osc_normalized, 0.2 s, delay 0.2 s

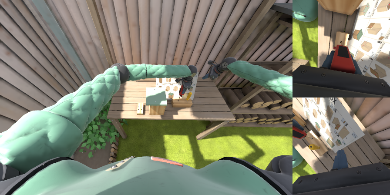R 803 -517 1064, 36 24 -90, 86 -45 22, 0. L 722 -332 987, 0 -2 -100, 100 -5 0, 42. Base. Head 0 52. Camera 141 -10 1642, 61 1 -79, 0 -100 -1

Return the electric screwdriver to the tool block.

[0.000, 0.000, 0.000, 0.000, 0.000, 0.000, 1.00, -0.001, -0.002, -0.007, 0.000, 0.000, 0.000, 0.40, 0.000, 0.000, 0.000, 0.000, 0.000]
